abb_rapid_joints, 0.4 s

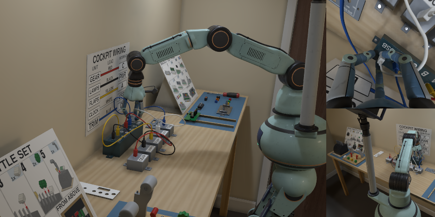R joints -22 60 52 -11 66 -68, 636 212 86, 4 -15 -99, -6 99 -15, 19, tips 0 -23 147, 14 4 146, -14 3 147. Torso joints 318. Base. Camera 82 1816 636, 25 -93 -29, -96 -28 7
MoveAbsJ [-21.6,59.8,51.7,-11.4,66.0,-67.5], vmax, fine, tool0;
g_MoveTo 18.9;
Set_thumb [0.0,-23.1,146.8];
Set_index [14.1,3.6,146.2];
Set_middle [-14.4,3.0,147.0];
Set_torso [318.4];
Set_base [0.0,0.0,0.0];

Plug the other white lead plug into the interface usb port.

MoveAbsJ [-21.6,60.0,51.6,-11.5,66.0,-67.5], vmax, fine, tool0;
g_MoveTo 4.0;
Set_thumb [0.0,-22.5,146.9];
Set_index [0.1,1.9,140.5];
Set_middle [0.5,1.6,141.0];
Set_base [0.0,0.2,0.0];
